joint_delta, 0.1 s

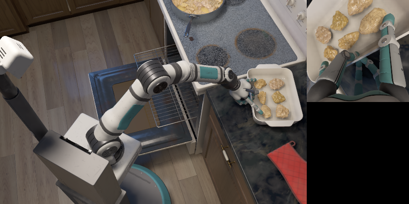R joints 32 37 92 -50 23 -109, 635 -442 936, 31 -54 -78, -38 68 -62, 9, tips 0 -6 145, 93 -37 143, 6 14 146, -6 14 146, -91 -35 144. Torso joints 637. Camera -311 -507 2332, 43 29 -85, 49 -87 -5

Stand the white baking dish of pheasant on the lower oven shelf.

R490494538260487744491t500520485i507505497m491481488r510481488l499505501
